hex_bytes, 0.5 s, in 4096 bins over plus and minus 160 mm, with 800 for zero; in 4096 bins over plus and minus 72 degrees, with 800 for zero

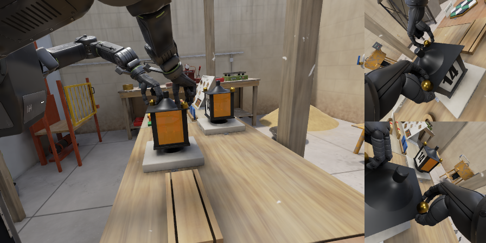R -4 117 625, 0 100 0, 64 0 77, 36, tips 12 15 104, 20 64 105, 5 64 105, -8 34 55, -18 33 50. L -132 118 727, -2 100 0, -98 -2 22, 31, tips 12 -17 105, 20 -61 105, 5 -61 105, -8 -34 56, -18 -33 49. Base. Camera 339, -2 28 96, 100 8 0

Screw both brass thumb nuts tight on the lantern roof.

7FA8018028008008008BB8008008008008008008008008008008008008008008008037F47F980F7FF4E99E1800800800800800800800800800800800800805801815800800800
